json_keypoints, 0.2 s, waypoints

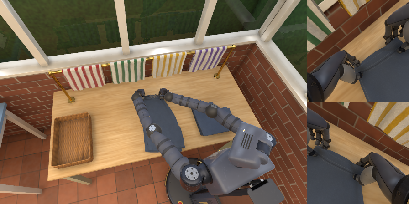R 727 68 25, 10 12 -99, 95 -32 5, 18, tips 15 31 124, 22 63 127, 5 65 126, -14 69 124, -31 69 112. L 776 204 24, -1 -15 -99, -92 40 -5, 17, tips 15 -32 124, 22 -63 127, 5 -65 126, -14 -67 124, -31 -68 112. Base. Camera 66 459 1273, 44 -22 -87, -39 -92 3
{"right": {"points": [715.5, 53.9, 143.8, 709.4, 73.9, 24.1, 744.9, 61.9, 26.2], "thumb": [14.6, 31.5, 124.3], "index": [21.8, 62.5, 127.1], "middle": [4.6, 65.5, 126.5], "ring": [-14.3, 69.0, 124.0], "little": [-30.9, 69.4, 112.4]}, "left": {"points": [777.2, 221.1, 143.1, 759.3, 210.9, 23.4, 793.5, 196.1, 25.3], "thumb": [15.2, -31.9, 123.7], "index": [21.8, -63.4, 127.3], "middle": [4.8, -65.2, 125.9], "ring": [-14.4, -67.4, 123.9], "little": [-30.6, -68.3, 111.9]}, "base": [0.0, 0.0, 0.000]}

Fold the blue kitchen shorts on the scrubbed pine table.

{"right": {"points": [716.1, 54.8, 145.5, 689.7, 81.7, 24.7, 766.0, 56.0, 29.2], "thumb": [15.5, 7.1, 124.8], "index": [20.8, 80.6, 126.1], "middle": [3.6, 83.5, 125.5], "ring": [-12.3, 79.0, 122.0], "little": [-28.6, 84.8, 109.9]}, "left": {"points": [777.7, 219.8, 144.8, 739.8, 218.4, 23.9, 814.1, 186.1, 28.2], "thumb": [15.2, -7.9, 123.8], "index": [20.8, -83.4, 125.3], "middle": [3.8, -83.2, 124.9], "ring": [-12.4, -82.4, 121.9], "little": [-29.2, -83.3, 110.1]}, "base": [0.1, 0.0, -0.001]}
